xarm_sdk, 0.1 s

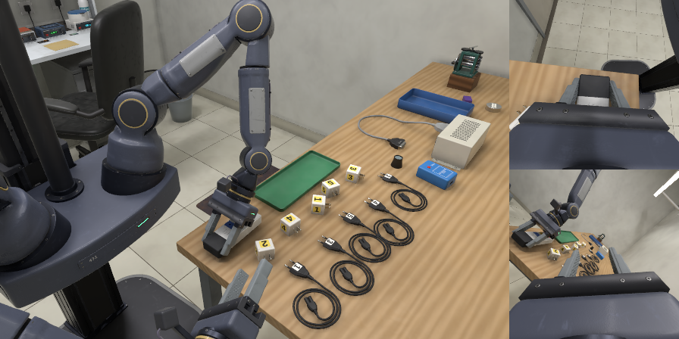R 542 2 205, -22 97 7, 66 9 74, 55. L 336 138 29, -6 -67 -74, -100 8 0, 54. Camera 778 -319 701, -47 66 -58, 82 58 -1
right.set_servo_cartesian([541.7, 2.1, 205.0, 84.4, -41.8, -163.8])
right.set_gripper_position(427)
left.set_servo_cartesian([335.6, 138.2, 29.1, 179.9, -42.0, -94.6])
left.set_gripper_position(414)

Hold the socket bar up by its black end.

right.set_servo_cartesian([541.2, 1.8, 205.4, 84.4, -41.7, -163.8])
left.set_servo_cartesian([342.4, 140.4, 71.5, 177.5, -42.2, -91.5])
left.set_gripper_position(338)
